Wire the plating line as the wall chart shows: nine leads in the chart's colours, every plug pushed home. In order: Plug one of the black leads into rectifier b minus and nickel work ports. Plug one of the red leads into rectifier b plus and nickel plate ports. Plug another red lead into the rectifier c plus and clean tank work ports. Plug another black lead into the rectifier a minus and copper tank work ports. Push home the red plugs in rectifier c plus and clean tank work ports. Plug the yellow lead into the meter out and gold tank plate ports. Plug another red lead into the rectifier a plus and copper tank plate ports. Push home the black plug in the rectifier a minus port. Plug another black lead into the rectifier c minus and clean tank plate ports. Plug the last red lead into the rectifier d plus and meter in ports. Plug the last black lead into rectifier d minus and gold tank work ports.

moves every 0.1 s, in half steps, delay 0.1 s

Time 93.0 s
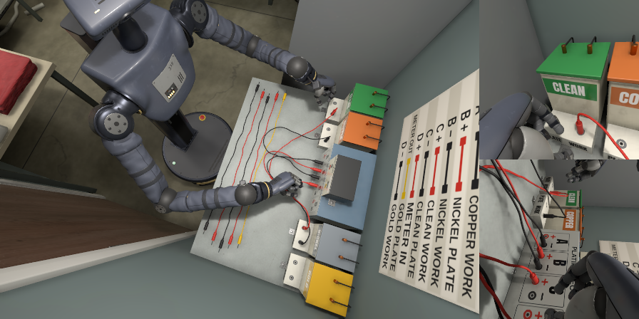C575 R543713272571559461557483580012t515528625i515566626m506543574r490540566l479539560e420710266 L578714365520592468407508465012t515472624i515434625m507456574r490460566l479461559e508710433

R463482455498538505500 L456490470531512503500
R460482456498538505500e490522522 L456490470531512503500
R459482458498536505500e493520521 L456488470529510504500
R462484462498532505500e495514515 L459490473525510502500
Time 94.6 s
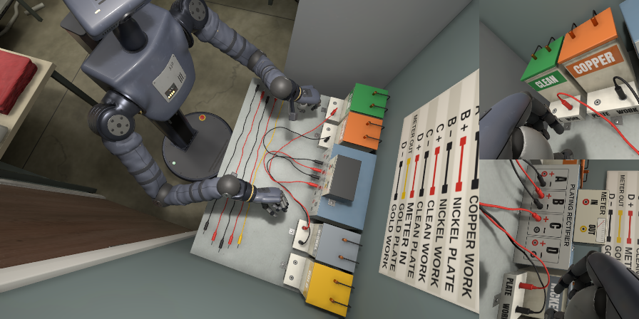C575 R526706255542560432589489545011t515528625i515565626m506543574r490540566l479539560e417716272 L561711355515599502402515484012t515472624i515434625m507456574r490460566l479461560e508713413

L500500500e452532451
Le469520467
hold
hold
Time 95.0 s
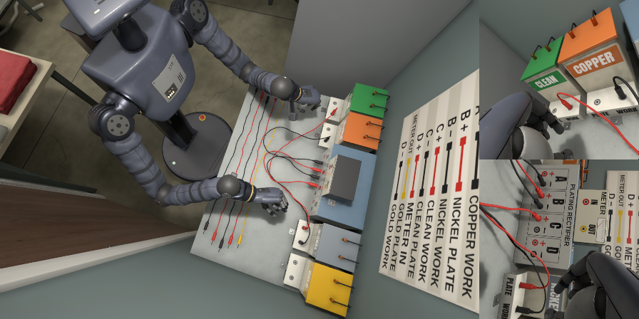C575 R526707255542560432589489545011t515528625i515565626m506543574r490540566l479539560e417716272 L561711355515599503402515484012t515472624i515434625m507456574r490460566l479461560e501717406

R500500500
R496502498499504502500 L497502503504502500500
R492508494499506502500 L492506508508504501500
R484514486499512502500 L489514515514506502500
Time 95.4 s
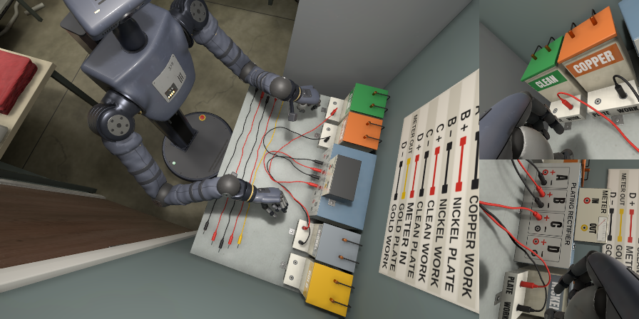C575 R526707254540560431590490543011t515528625i515565626m506543574r490540566l479539560e416717272 L560711356515599506402515486012t515472624i515434625m507456574r490460566l479461560e501717407

R476520481499518502500 L484520521522508501500
R471524476498522504500 L479524528528510501500
R466526474498524504500 L477528532530510502500
R464528473498526504500 L477528532531512503500
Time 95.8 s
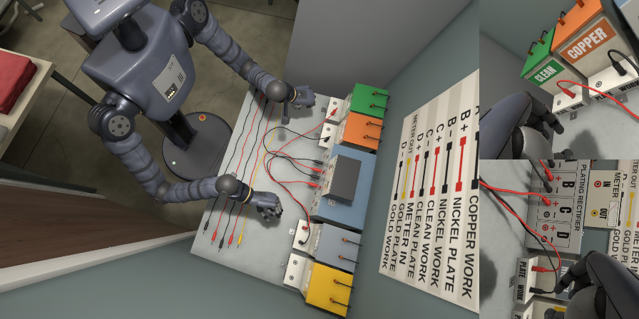C575 R520712250529561426595492531011t515528625i515565626m506543574r490540566l479539560e414719275 L557716362515597521401516494012t515472624i515434625m507456574r490460566l479461560e501718411

R464528473498526504500 L476528531531512503500e489508526
R464530473498526504500 L477526532531512503500e478516516
R461528474497526503500 L478526530531512503500e473518512
R461528474497526503500 L476524529531512503500e474518515
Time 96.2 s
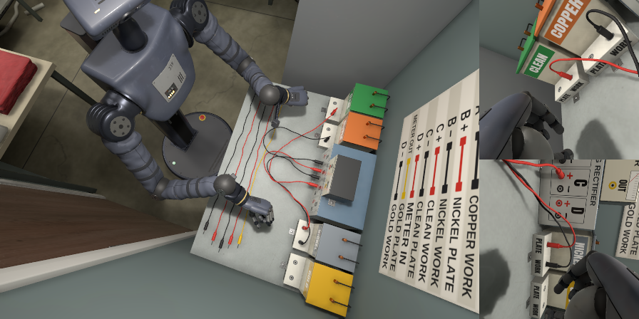C575 R510719243511560421599494510011t515528625i515565626m506543574r490540566l479539560e410723280 L551722370516588544401514508012t515472624i515434625m507456574r490460566l479461560e497721417

R461528474498526504500 L476524529532512501500e476514520
R460528476498526504500 L478524530532512501500e479512523
R459528478498524504500 L480524531531512503500e481510524
R459528478498524504500 L480524531531512503500e482510525
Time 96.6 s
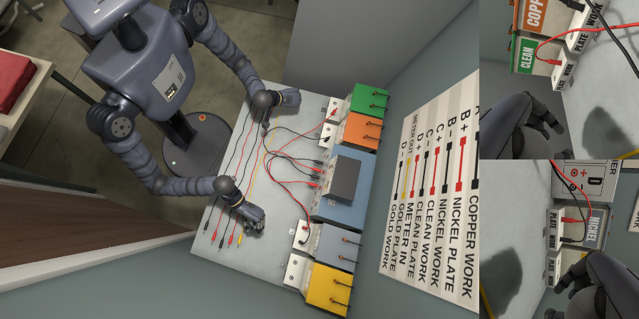C575 R501725237494559420600497491011t515528625i515565626m506543574r490540566l479539560e407726284 L547727377520576562402509520012t515472624i515434625m507456574r490460566l479461560e492724422

R459526478498526504500 L479522528531512503500e477510523
R462524481498524504500 L481520524530510502500e473512517
R468522484498520504500 L484518521525508502500e470514513
R477514488498514504500 L488512517517506501500e473512508
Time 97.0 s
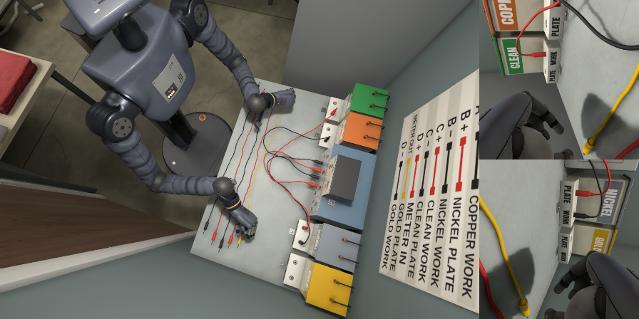C575 R493730234481558421597499475011t515528625i515565626m506543574r490540566l479539560e405727287 L543730383524563574404503528012t515472624i515434625m507456574r490460566l479461560e488726425

R487508494499508502500 L493506510511504500500e481508505
R495504498 Le491504500
R498502499
L500500500500500500500
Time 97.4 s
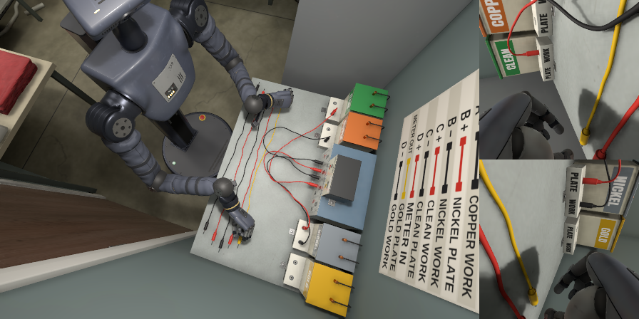C575 R490731232476558422595500470011t515528625i515565626m506543574r490540566l479539560e405728288 L542731385525558578405500531012t515472624i515434625m507456574r490460566l479461560e484728426

hold
R500500500 L500502500
R499508497 L500508504
R496516494 L503516508e480508506
R495526491 L506524511500502500500e465512504
R496530489 L503530512e459514504
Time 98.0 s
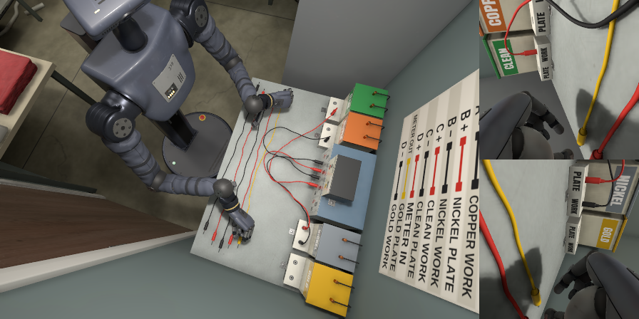C575 R490734231476558422595500470011t515528625i515565626m506543574r490540566l479539560e403728288 L542734386525558578405500531012t515472624i515434625m507456574r490460566l479461560e480729427

R497528492 L502530510e466512503
R499522497t500506500i500495500 L501524503t500496500i500503500e473508497
R500516500499500502500t500507500i500494500 L500516500t500495500e478506495
R499510502i500494500 L500508500t500495500i500504500e483506495
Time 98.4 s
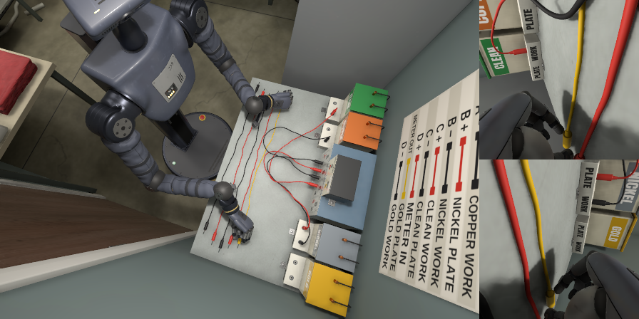C575 R489739230476557422595500470007t515531625i515563626m506543574r490540566l479539560e402728288 L543740387526557578405500532009t515470624i515436625m507456574r490460566l479461560e474731427

R499504502t500506500i501494500 Lt500496500i500504500e489504495
Rt500506500i501493500 Lt501496500
Rt501503499i501495499 Lt501496500i501505500
R500504500t502512495i503486494m500500498r500500498l500500499 Lt501495500i501506500
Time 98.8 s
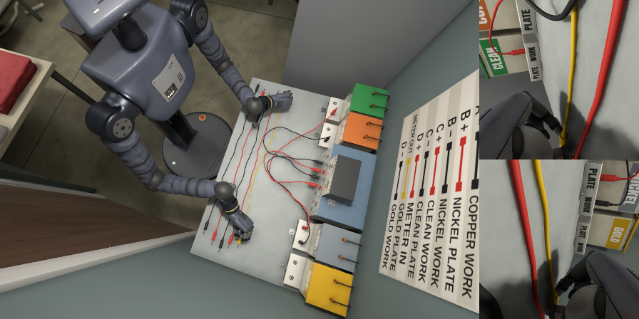C575 R489740230476557422595500470001t514535626i515560627m506543574r490540566l479539560e402728289 L543740387526557578405500532003t515465624i515438626m507456574r490460566l479461560e472731426

Rt503523490i505476489m500500497r500500497l501500497 Li501506500
Rt504529487i506470485m500500497r500500497 L499504502t501495498i501507498
Ri506471486m500500497r500500497l501501497 Lt502485494i503517493m500500498r500500497l500500498
Rt503527488m500500497r500500497l501500497 Lt503475489i505527488m500500497l501500497
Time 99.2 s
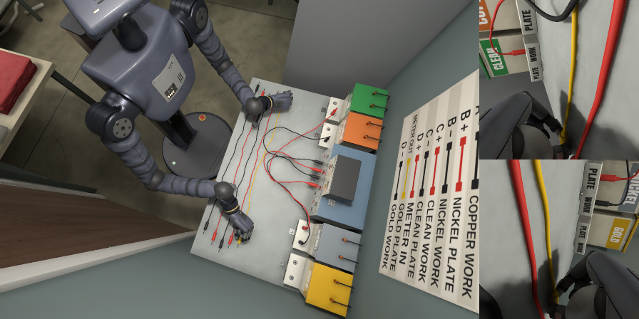C575 R489740230476557422595500470000t515537624i516559626m506544572r490540563l479539557e402728289 L543740387526557578405501532001t515463624i515439626m507456574r490460566l479461559e472731426

Rm500500497r500500497l500500498 Lt503474488i506529486m500500497r500500497
R499500502m500500497r500500497l500500498 L498500499m500500497r500500497l501499497
R501492503 L498492499m500500497r500500497
R502480505501502498500m500500497r500501497l500501498 L499480493500502500500m500500497r500500497l500500498
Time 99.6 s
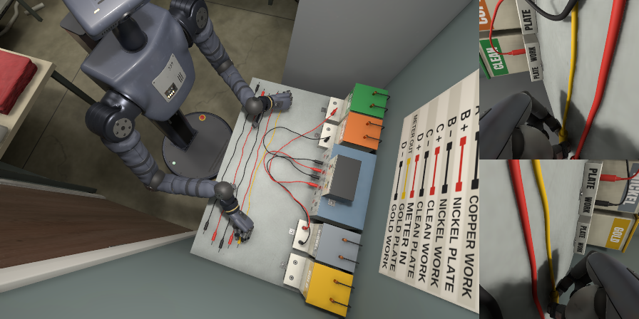C575 R489740230475557422595500470000t515537624i516558626m506544568r490540560l479539554e402728289 L543740387526557578405500532000t515462624i516440626m507456570r490460562l479460556e472732426

R504464506502504496500t503519492i504479491m500500497l500501498 L499466487500504500500t502482493i504521491m500500497r500500497l500500498
R503456503506506492500t502512496i503486495r500501498l500501498 L499458478500510500500t501489496i502514495m500500497l500500498
R505454498510508487500m500500497r500501499 L498454469500516500500m500500497r500499497l500499498
R505456493515512485500l500501499 L499454462500522500500m500500497l500499498
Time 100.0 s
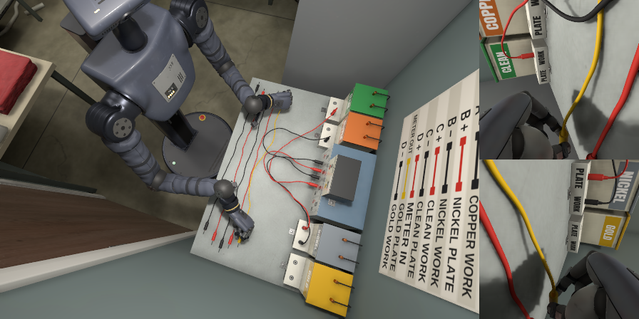C575 R490732231476561424594497467000t515537624i518559626m506544565r490541557l478541552e406728289 L543732384530557576407500537000t515463624i516440626m507456566r491460559l479460553e475731423

R505458489518514479500i501486495m500501498r499501499 L500458456500526500500m500500497
R506460487519516478500 L498460454500530500500m500499498r499499499l500499499
R506460487519516478500 L497462453500532500500
R506458487519516478500i501486495r500501499 L496460455500530500500
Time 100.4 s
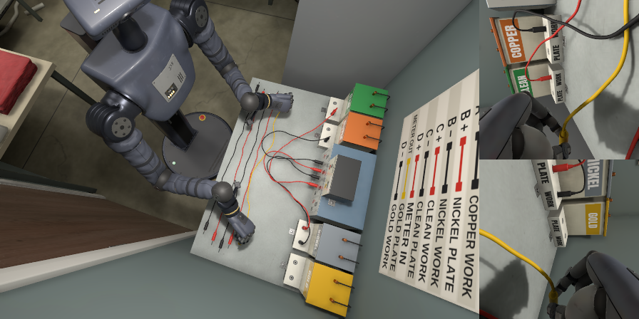C575 R491725230478572434590489458000t515536624i517559626m506545563r490542556l478541551e411727289 L543724375543557570415500553000t515463624i516441626m507455563r490459557l479459551e478730421

R507458488519516478500e535490494 L496460455500530500500r500498499
R507460488519516478500e529484480 L495460452500530500500
R507460488519516478500e527482477 L490462452500530500500
R507458488519518476500e534482487 L489462451500530500500
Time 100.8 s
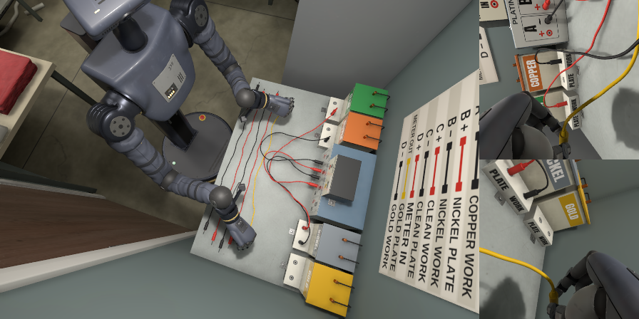C575 R493715227485585449580481444001t515536624i516558626m506545563r490543556l478542551e420724286 L543715363559557557431500572000t515463624i516441626m507455563r490457556l478458551e483729417

R507458488519518476500e534480487 L489460451500530500500
R509456489519516478500e527476477 L488460453500530500500
R510456487519516478500e527476477 L486462452500532500500
R512460488519516478500t503514495 L485462450499532502500
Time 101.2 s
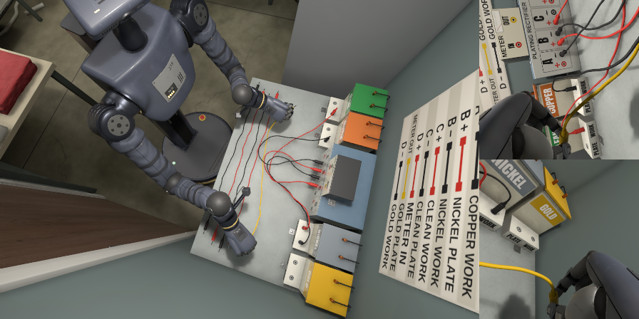C575 R496706225495593464568477431001t515536624i516558626m506545563r490543556l478542551e427719282 L540706352571557542449500586000t515463624i516440626m507455563r490457556l478458551e487726412

R515466487519516478500e533480490 L488462447497530501500e534480478
R522482484519516476500e520480485 L497468437498530499500e560464487
R529500480519516476500e516486489 L508474427500530500500t502486496i503515495e575452489
R538516477519518476500e511490494 L516478418500530500500t502484494i503518493e563452480
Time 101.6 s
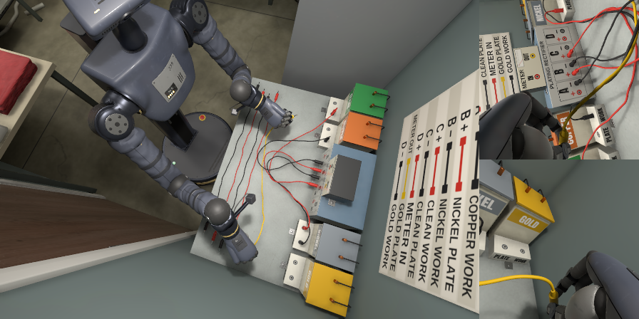C575 R499701223507597476557477421001t515536624i516558626m506545563r490543556l478542551e431716280 L539699340578557526468500595000t515463624i516440626m507455563r490457556l478459551e494722409

R544528475520518474500e507492494 L524480410500530500500t503481493i504520492e559450475
R544532474520518474500e504492491 L526482406499530502500t503478491i504523490e551450472
R544534474522518475500t503516494i503483494e504492491 L526482406497530501500t503476490i504526489e551444474
R544534474520518474500t503515495i503485495e511490496 L524482406497530501500t504473488i504528486e545444472
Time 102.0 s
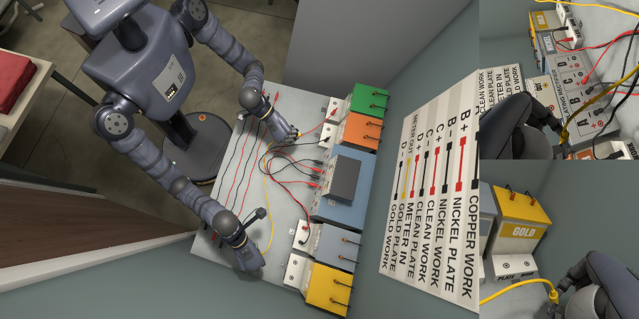C575 R510707217525597491539482410001t515536624i516558626m506545563r490543556l478542551e434713278 L544694318582557507492499600000t515462624i517441626m507455563r490457556l478458551e510708402

R546532474520518474500t503518494i503482493e509490495 L523482407499530502500i505528487e542440473
R547532472520518474500t503520492i503479491e511488494 L520482408499530502500i505527487e532446466
R545532472520518474500t504523491i504476490e515486496 L521482411498530499500e519456460
R542528475519516476500t504526489i505474488e511486490 L519482417498528499500
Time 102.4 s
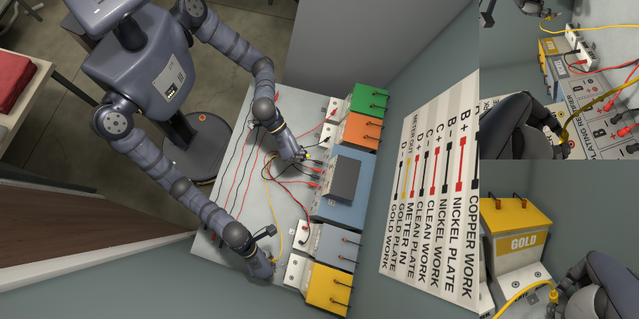C575 R521714212542591502524491403000t515536624i516558626m506545563r490543556l478542551e437710277 L549690297581557489514499599000t514463624i516441625m507455563r490457556l478458551e517697394

R538524477516514479500t504528488i505472487e510486491 L515484426497526501500
R528518482512512483500e512488497 L511488444497520501500
R518512488509508489500i505472486 L509492465498512499500
R509504495505504493500t504524490i504476489r500501500 L504496482500506500500
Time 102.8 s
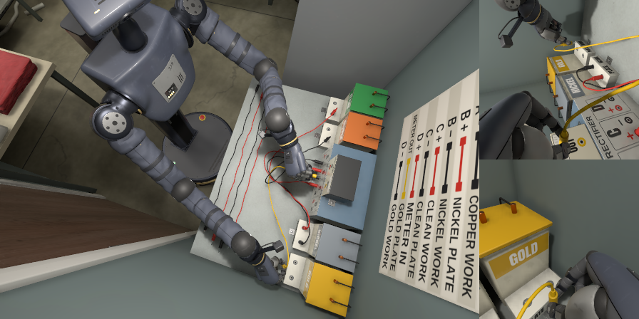C575 R529719207555583507514499401000t515537624i517558626m506545563r490543556l478542551e439707276 L552687282578557475530500595000t514463624i516441625m507455563r490457556l478458551e518690388

Rt503516495i502484494 Lt504481493i504519492
Rt503513495i502487495 L500500500498502499500t503488496i502513496
hold
Li500513495
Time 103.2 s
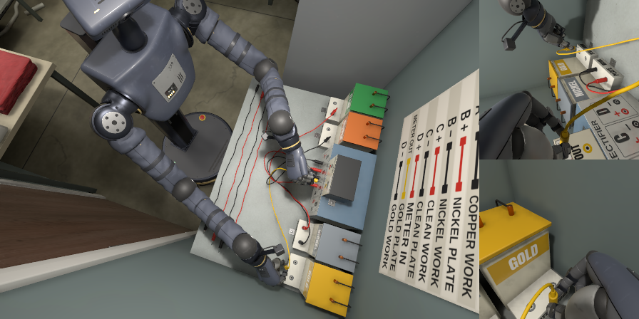C575 R530719207557582508513501401000t515536625i516558626m506545563r490543556l478542551e439707276 L552687281578557474532500595000t515463624i518441626m507455563r490457556l478459551e518690387

hold
R500500500
L500500500
R502500501 L500502500
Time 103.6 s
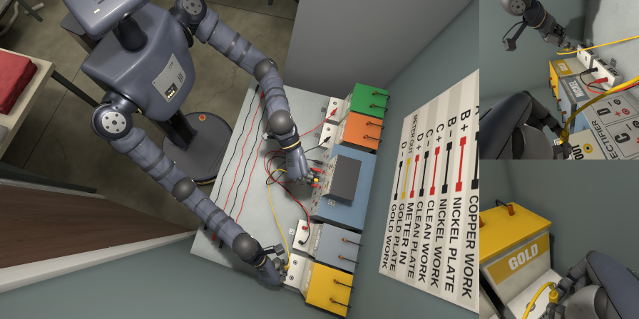C575 R530719207557582508513500401001t516536624i516558626m506545563r490543556l478542551e439707276 L552687281578557473532500595000t516463624i516441626m507455563r490457556l478458551e518690387

R508500501 L503508499501500503500
R518502504498500499500 L504518500
R533506505e511488494 L509532500503502503500
R541512507497500501500e512482488 L513540499502504505500
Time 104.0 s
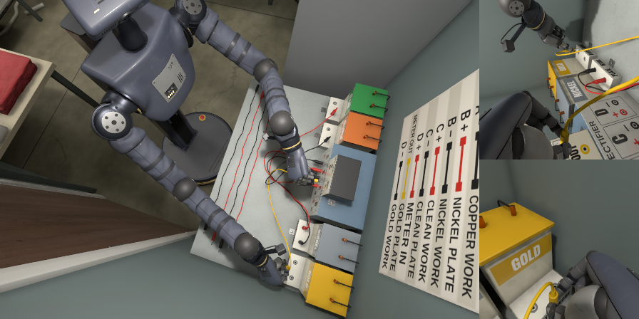C575 R533720208557582507513500401001t516536624i516558626m506545563r490543556l478542551e441706275 L552690281577558473533500595000t516463624i516441626m507455563r490457556l478459551e518691388

R538514503496500500500 L517538496502502505500
R531514505 L517530496503502503500
R520510504 L512518497501502503500
R508508501e499494493 L508508497
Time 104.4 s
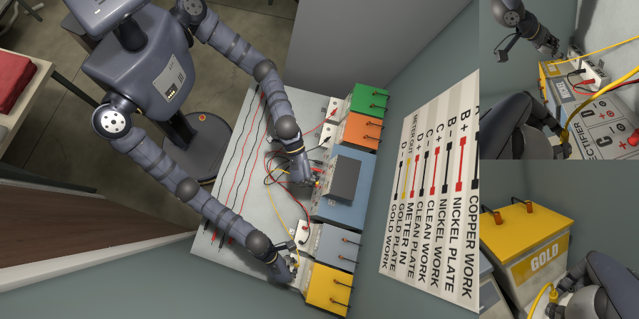C575 R540722208557582506513498401001t516536624i516558626m506545563r490543556l478542551e444703275 L555697280575561473534499594000t516463624i516441625m507455563r490457556l478458551e517692388

hold
L500500500
hold
hold
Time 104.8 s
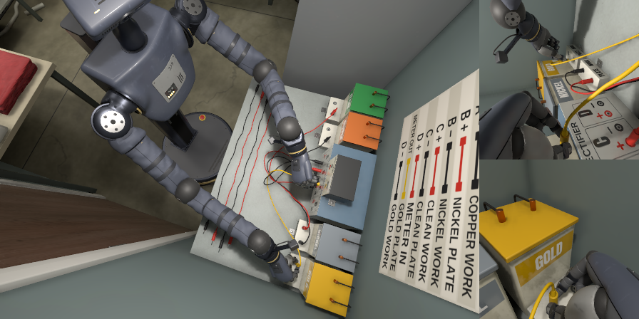C575 R541724208557582505513498401001t516536624i516558626m506545563r490543556l478542551e444702274 L556698279574562473535500594000t516463624i516441625m507455563r490457556l478459551e517692388

hold
L500498500
R498502499 L503498499501500498500
R500506500499500502500t501514496 L505498498499500497500
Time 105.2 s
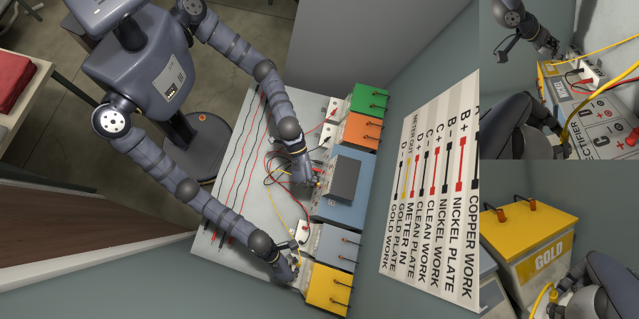C575 R541724208557582505513498401001t516536624i516558626m506545563r490543556l478542551e444702274 L557698279574561473535500594000t516463624i516441625m507455563r490457556l478459551e517692388

R500510500 L508498497
R499508502 L507498499
R499506502 L507498499
R500502500 Lt500487496
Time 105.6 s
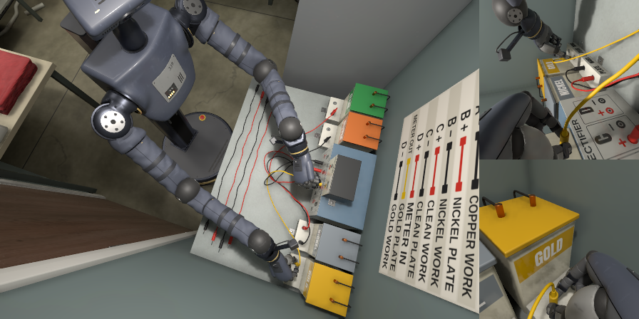C575 R541725209556583505513497401001t515536625i516558626m506545563r490543556l478542551e444703274 L558698279575561473535500594000t516463624i516441625m507455563r490457556l478458551e518691388

hold
R500502500
hold
hold
hold
